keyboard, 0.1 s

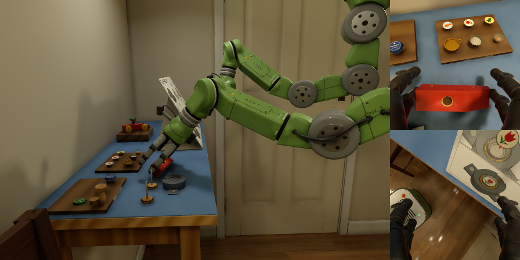R 87 169 995, -25 95 -16, -60 -2 80, 126, tips 18 -74 147, 18 74 147, -18 74 147, -18 -74 147. L -122 248 725, -64 75 16, 25 0 97, 108, tips 18 62 147, 18 -62 147, -18 -64 146, -18 64 146. Base. Camera 288, -1 23 97, 100 3 0

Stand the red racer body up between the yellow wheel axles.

L> r1 w2 i1 j4 middle 0 1 0 ring 0 -1 0
